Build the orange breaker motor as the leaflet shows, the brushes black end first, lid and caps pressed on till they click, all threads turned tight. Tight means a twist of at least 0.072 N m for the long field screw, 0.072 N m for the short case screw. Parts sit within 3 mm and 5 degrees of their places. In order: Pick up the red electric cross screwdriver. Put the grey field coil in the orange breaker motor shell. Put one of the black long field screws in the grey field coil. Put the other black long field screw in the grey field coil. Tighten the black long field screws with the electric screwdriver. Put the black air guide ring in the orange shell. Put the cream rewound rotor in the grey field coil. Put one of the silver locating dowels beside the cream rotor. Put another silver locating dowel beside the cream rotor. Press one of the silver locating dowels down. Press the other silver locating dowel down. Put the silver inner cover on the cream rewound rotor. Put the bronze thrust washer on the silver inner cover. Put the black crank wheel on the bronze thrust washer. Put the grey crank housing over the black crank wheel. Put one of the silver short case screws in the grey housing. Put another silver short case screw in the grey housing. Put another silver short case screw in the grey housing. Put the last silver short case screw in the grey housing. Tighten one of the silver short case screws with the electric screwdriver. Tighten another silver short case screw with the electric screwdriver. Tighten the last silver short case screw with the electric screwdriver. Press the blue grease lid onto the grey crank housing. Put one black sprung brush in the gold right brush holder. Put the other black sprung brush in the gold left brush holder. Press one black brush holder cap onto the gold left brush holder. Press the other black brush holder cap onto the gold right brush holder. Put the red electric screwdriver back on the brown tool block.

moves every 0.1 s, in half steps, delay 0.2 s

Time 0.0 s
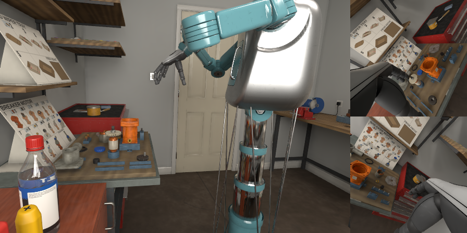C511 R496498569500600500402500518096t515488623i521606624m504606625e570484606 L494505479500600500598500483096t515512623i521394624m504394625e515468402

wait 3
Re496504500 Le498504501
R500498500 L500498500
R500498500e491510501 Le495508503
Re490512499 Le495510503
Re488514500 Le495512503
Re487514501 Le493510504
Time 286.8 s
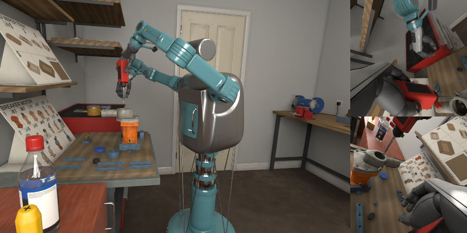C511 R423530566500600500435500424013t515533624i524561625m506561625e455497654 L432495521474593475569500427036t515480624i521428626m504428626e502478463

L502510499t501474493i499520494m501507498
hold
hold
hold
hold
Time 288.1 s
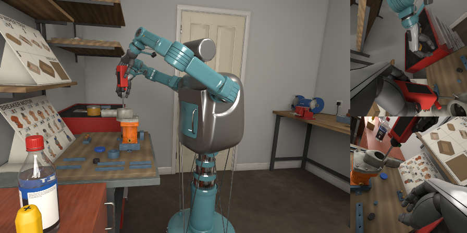C511 R423530566500600500435500424013t515533624i524561625m506561625e455497654 L432500521473593475569500427036t514480624i521429625m505428626e502480462

L496512512
L497512507
L499510503
L502506499
hold
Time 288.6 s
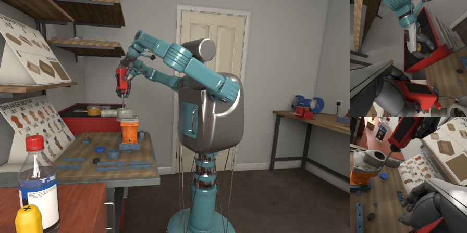C511 R423530566500600500435500424013t515533624i524561625m506561625e455497654 L430504523473593475569500427036t514480624i521429625m505428626e500481463

hold
hold
L497498499
L495498496t503474493i500519494
L495500496e503494501
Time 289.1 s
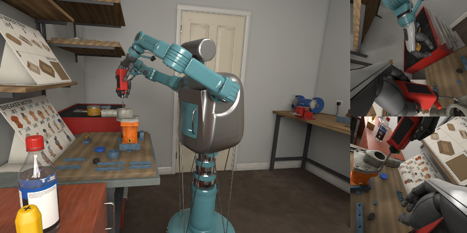C511 R423530566500600500435500424013t515533624i524561625m506561625e455497654 L430504523473593475569500427036t514480624i521429625m505428626e500482463

L497498495
L497498492
L499498491
L500498493
L504498495
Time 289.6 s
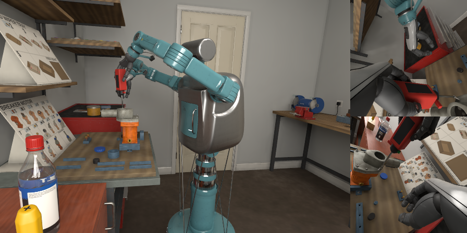C511 R423530566500600500435500424013t515533624i524561625m506561625e455497654 L429504521473593475569500427036t515480624i522429625m505428626e501481462

L506500499
L506500501
L506500501
L507500503
hold
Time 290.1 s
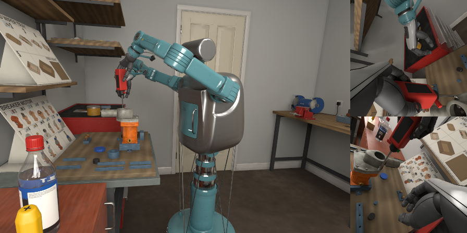C511 R423530566500600500435500424013t515533624i524561625m506561625e455497654 L430504521473593475569501427036t515480624i522429625m505428626e501481461

hold
hold
hold
L499496498
L495494496
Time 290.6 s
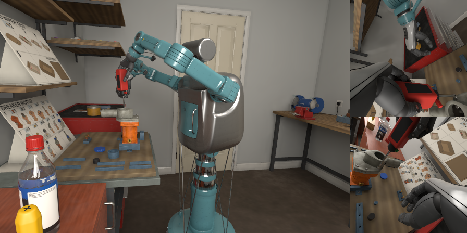C511 R423530566500600500435500424013t515533624i524561625m506561625e455497654 L431505521473593475569500427036t515480624i522429625m505428626e501481461

L494496494
L495496496
L495496496
L495496496
L494498494t504474493
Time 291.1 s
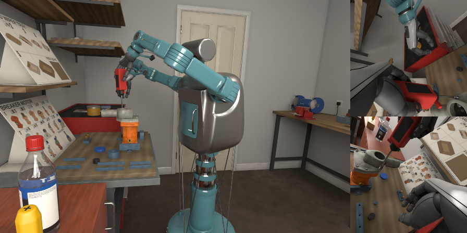C511 R423530566500600500435500424013t515533624i524561625m506561625e455497654 L430504520473593475569500427036t515480624i522429625m505428626e501481461

L494498494
L495498496
L495498496
hold
hold
